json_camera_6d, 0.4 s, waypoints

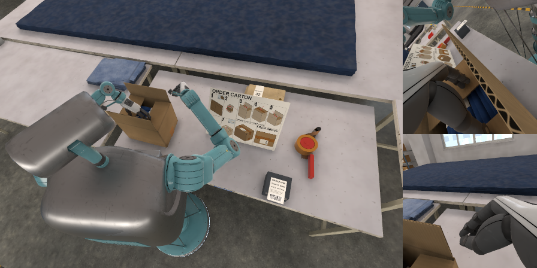R -148 -221 1080, -63 16 76, 32 -84 44, 0, tips 15 41 124, 22 51 125, 4 49 125. L -349 -92 1115, 11 49 87, -94 -24 25, 96, tips 16 10 124, 22 -105 124, 4 -105 125. Base. Camera 1850, -11 -49 -87
{"right": {"position": [-0.148, -0.221, 1.080], "rotation": [-0.709, -0.516, -0.480, 0.317, -0.842, 0.437], "gripper": 0.000, "thumb": [0.015, 0.041, 0.124], "index": [0.022, 0.051, 0.125], "middle": [0.004, 0.049, 0.125]}, "left": {"position": [-0.349, -0.092, 1.115], "rotation": [-0.324, 0.842, -0.432, -0.940, -0.235, 0.246], "gripper": 0.096, "thumb": [0.016, 0.010, 0.124], "index": [0.022, -0.105, 0.124], "middle": [0.004, -0.105, 0.125]}, "base": [0.000, 0.000, 0.000]}

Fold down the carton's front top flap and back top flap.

{"right": {"position": [-0.217, -0.255, 1.093], "rotation": [-0.710, -0.516, -0.479, 0.318, -0.842, 0.435], "gripper": 0.000, "thumb": [0.015, 0.044, 0.123], "index": [0.021, 0.049, 0.124], "middle": [0.004, 0.049, 0.125]}, "left": {"position": [-0.349, -0.091, 1.117], "rotation": [-0.324, 0.840, -0.436, -0.940, -0.233, 0.249], "gripper": 0.096, "thumb": [0.016, 0.008, 0.125], "index": [0.022, -0.106, 0.124], "middle": [0.003, -0.108, 0.125]}, "base": [0.000, 0.000, 0.000]}
